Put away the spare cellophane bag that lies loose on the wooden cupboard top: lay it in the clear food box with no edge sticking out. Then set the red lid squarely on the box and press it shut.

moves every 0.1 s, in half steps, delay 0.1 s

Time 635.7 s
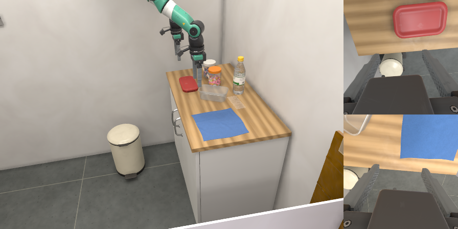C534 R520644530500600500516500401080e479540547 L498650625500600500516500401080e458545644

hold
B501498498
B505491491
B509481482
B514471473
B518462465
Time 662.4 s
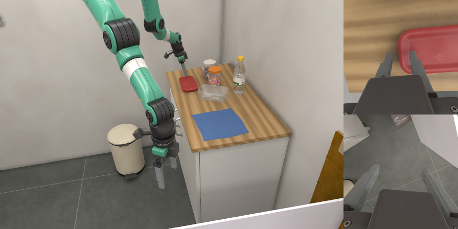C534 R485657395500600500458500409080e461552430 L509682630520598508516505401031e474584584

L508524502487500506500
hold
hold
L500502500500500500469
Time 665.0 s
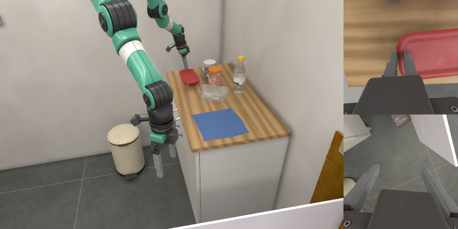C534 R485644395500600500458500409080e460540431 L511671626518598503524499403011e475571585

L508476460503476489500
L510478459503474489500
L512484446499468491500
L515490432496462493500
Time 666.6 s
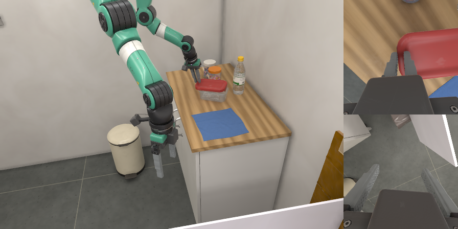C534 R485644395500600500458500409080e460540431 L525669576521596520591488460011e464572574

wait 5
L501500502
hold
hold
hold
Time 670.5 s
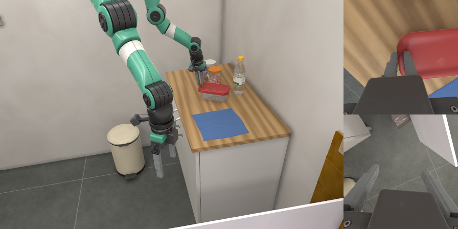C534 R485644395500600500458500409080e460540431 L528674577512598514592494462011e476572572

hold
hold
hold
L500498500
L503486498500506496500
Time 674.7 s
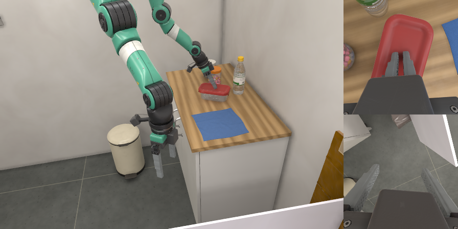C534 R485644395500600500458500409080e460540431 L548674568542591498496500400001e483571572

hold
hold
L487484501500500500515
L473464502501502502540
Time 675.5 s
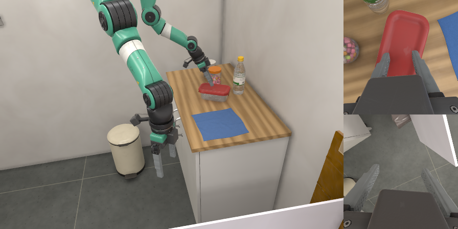C534 R485644395500600500458500409080e461540431 L539664568541591498495500400056e462572573

L444444504
L457458503
L477476500
hold
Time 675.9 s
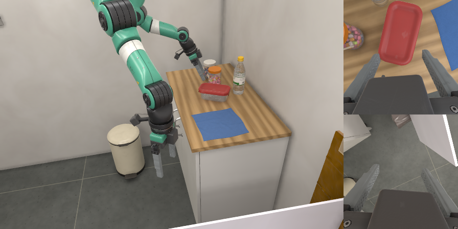C534 R485644395500600500458500409080e461540431 L530654569540591497493500400080e450570574

hold
hold
hold
hold
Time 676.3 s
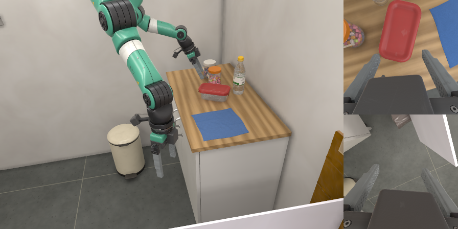C534 R485644395500600500458500409080e461540431 L529654569540591497493500400080e450570574

hold
hold
hold
hold
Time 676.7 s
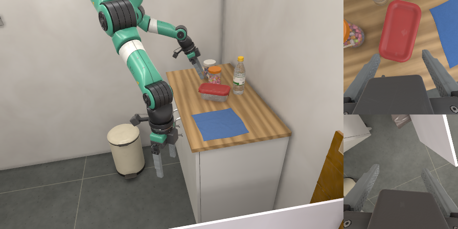C534 R485644395500600500458500409080e461540431 L529654569540591497493500400080e450570574

hold
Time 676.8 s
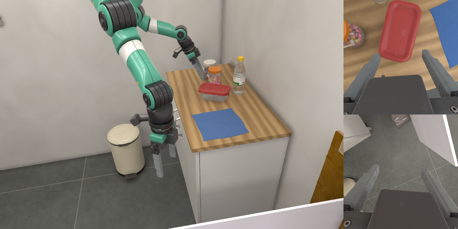C534 R485644395500600500458500409080e461540431 L529654569540591497493500400080e450570574

hold
hold
hold
hold
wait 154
done
